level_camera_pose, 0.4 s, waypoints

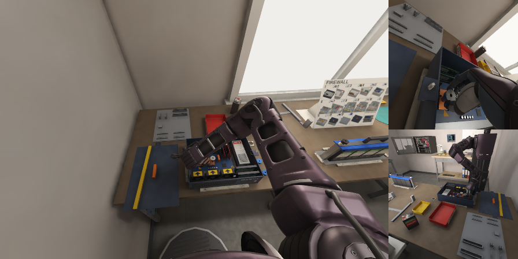R 11 599 337, -1 100 0, 39 0 92, 16, tips 12 23 104, 21 53 106, 5 52 104, -9 34 48, -18 34 44. Base. Head -12 48. Camera 656, 0 74 67, 100 0 0
R503650334499600500539500592016t500500500i500500500m500500500r500500500l500500500 B500500500 E500500

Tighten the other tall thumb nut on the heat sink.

R502650334499600500538500592003t501503499i500499500m500499500r500501499l501500500
